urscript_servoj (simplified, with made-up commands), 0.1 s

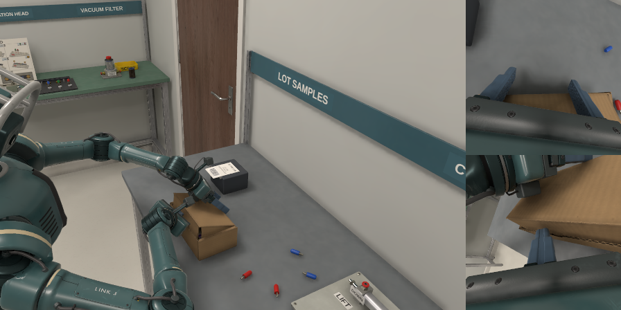R joints 70 32 -88 113 -145 42 79, 479 58 103, 51 67 -54, 48 -74 -46, 0. L joints 71 30 -78 86 -136 57 59, 638 89 78, 65 -21 -73, -14 -98 16, 88. Torso joints 403. Base. Camera 194 -849 864, 40 77 -50, 89 -45 2
right: servoj([1.2274, 0.5499, -1.5284, 1.9706, -2.5350, 0.7301, 1.3778])
right: rq_move(255)
left: servoj([1.2343, 0.5227, -1.3632, 1.5075, -2.3663, 1.0005, 1.0245])
left: rq_move(50)
set_torso([0.403])
set_base([0.000, 0.000, 0.0000])

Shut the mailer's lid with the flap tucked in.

right: servoj([1.2247, 0.5530, -1.5252, 1.9762, -2.5407, 0.7333, 1.3812])
left: servoj([1.2181, 0.5286, -1.3670, 1.5167, -2.4027, 0.9788, 1.0423])
